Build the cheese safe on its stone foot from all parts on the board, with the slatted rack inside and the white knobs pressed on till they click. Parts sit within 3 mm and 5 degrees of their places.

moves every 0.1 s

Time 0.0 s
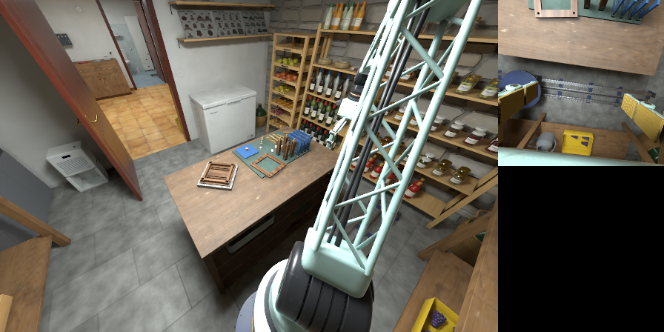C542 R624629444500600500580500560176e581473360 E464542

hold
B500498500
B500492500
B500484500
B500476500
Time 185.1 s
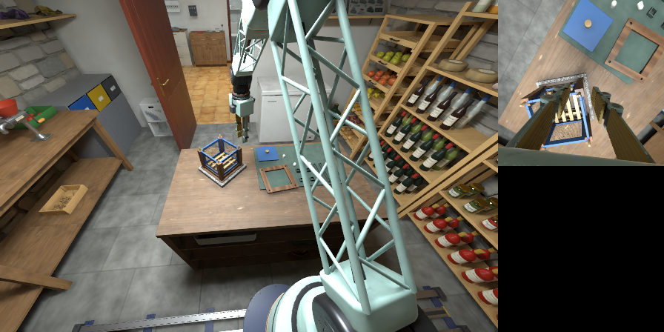C547 R488649452499600500553501415050e518490363 E495547

R554515491499509498500
R552518492499510499500
R551521492500509499500
R550524492500509499500
R547529492499508498500
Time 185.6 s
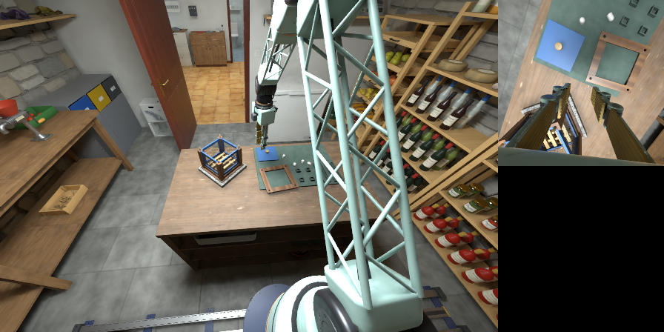C547 R519659448499600500536500407050e533490367 E495547

R544534493499508498500
R538540494500507499500
R532544495500506499500
R525549496500504498500
R517550498501503498500
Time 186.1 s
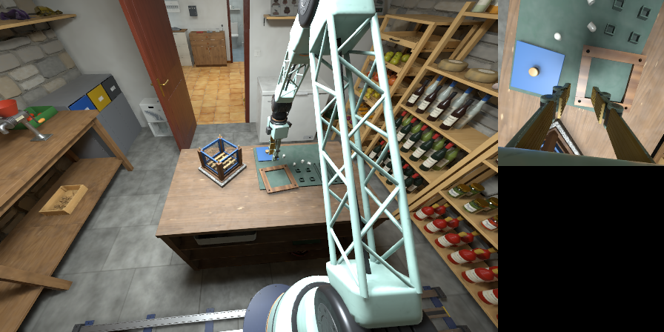C547 R537678445499600499525499403050e543501377 E495547

R510544498
R505534499
R501518500
hold
R499499499
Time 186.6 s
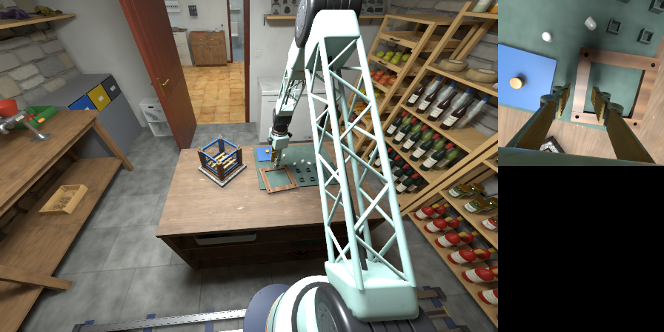C547 R541696444500600499523499403050e544511384 E495547

R499500499500500500500
R500501500
hold
R500502500
R500512500
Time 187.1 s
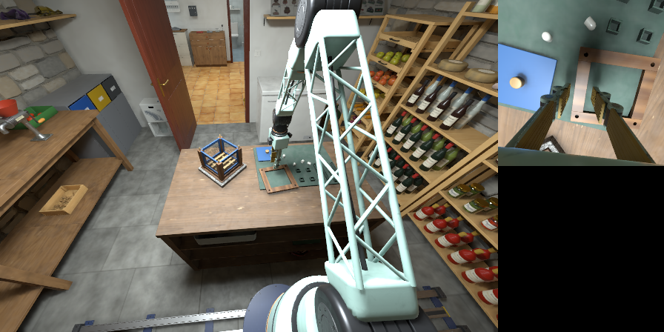C547 R541696444500600499523499403050e544511384 E495547

R500521500
R501524501
R500518501
R500510500
hold
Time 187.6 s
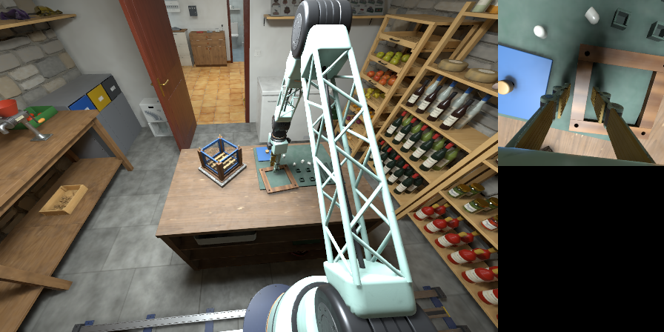C547 R541706444500600499523499403050e544518388 E495547

hold
R500500500501500500460
R500501500500500500460
R500500500500500500460
hold
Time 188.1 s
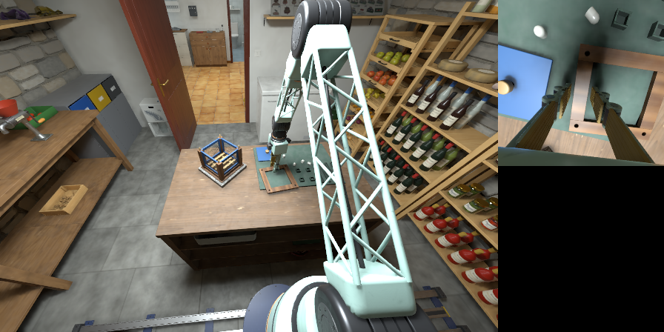C547 R541706444500600499523499403040e544518388 E495547

R500500500500500500460
hold
hold
hold
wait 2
R500483500
